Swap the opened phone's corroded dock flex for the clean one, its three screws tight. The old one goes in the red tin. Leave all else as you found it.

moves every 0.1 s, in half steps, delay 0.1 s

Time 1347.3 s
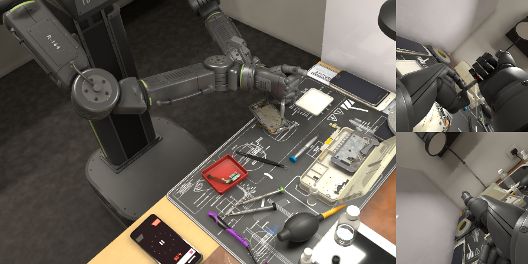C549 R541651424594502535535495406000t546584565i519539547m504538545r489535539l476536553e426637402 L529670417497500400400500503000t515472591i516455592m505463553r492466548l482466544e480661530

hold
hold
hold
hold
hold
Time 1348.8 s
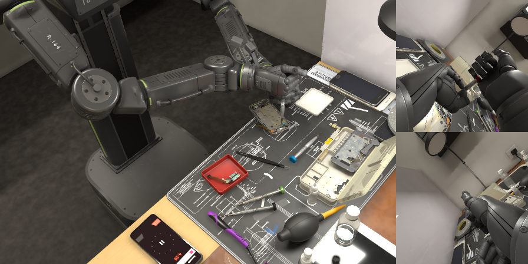C549 R541651424594502535535495406000t546584565i519539547m504538545r489535539l476536553e426637402 L528670417483500401401500517000t515471590i516454592m505463553r492466548l482466544e490657533

hold
hold
hold
hold
hold
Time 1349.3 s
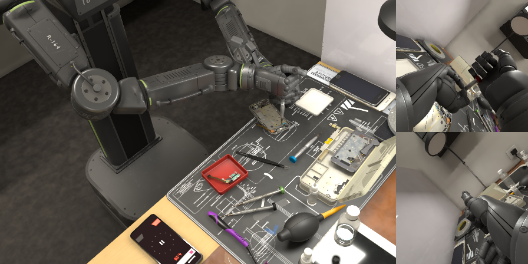C549 R541651424594502535535495406000t546584565i519539547m504538545r489535539l476536553e426637402 L528670417483500402402500517000t515471590i516454592m505463553r492466548l482466544e490657533

hold
hold
hold
L498500498500508500500
L500502498500516500500
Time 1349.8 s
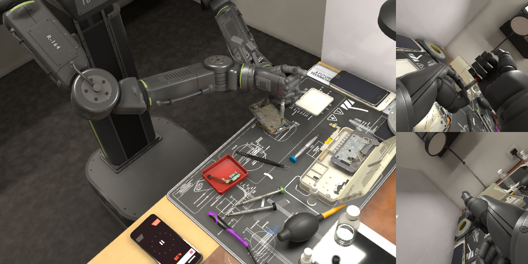C549 R541651424594502535535495406000t546584565i519539547m504538545r489535539l476536553e426637402 L528670417483500402402500517000t515471590i516454592m505463553r492466548l482466544e490657533

L500500496500522498500
L500502498500522500500
L500500500502516500500
hold
L498500500t499494497i502508495r500499499l500499499
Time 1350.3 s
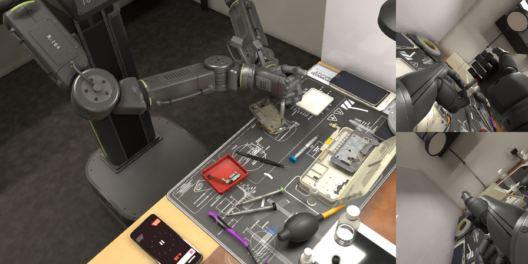C549 R541651424594502535535495406000t546584565i519539547m504538545r489535539l476536553e426637401 L528670417470500405405500530000t515471590i516454592m505463553r492466548l482466544e502650534

hold
hold
hold
hold
hold
